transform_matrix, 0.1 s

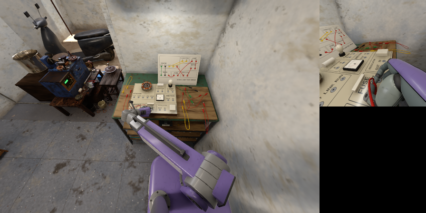R 538 294 929, 74 -1 -67, 0 -100 0, 0, tips 22 38 102, 20 55 101, 7 33 70, -8 28 65, -17 31 57. Base. Head 2 55. Camera 26 173 1667, 58 2 -81, 4 -100 0
matrix: 0.671 -0.003 0.741 0.538 0.001 -1.000 -0.005 0.294 0.741 0.004 -0.671 0.929; gripper: 0.000; thumb: 0.022 0.038 0.102; index: 0.020 0.055 0.101; middle: 0.007 0.033 0.070; ring: -0.008 0.028 0.065; little: -0.017 0.031 0.057
base: 0.000 0.000 0.000
head: 0.038 0.953

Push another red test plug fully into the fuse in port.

matrix: 0.671 -0.004 0.742 0.536 -0.002 -1.000 -0.003 0.295 0.742 0.000 -0.671 0.917; thumb: 0.020 0.056 0.091; index: 0.023 0.041 0.092; ring: -0.008 0.029 0.064; little: -0.016 0.031 0.058
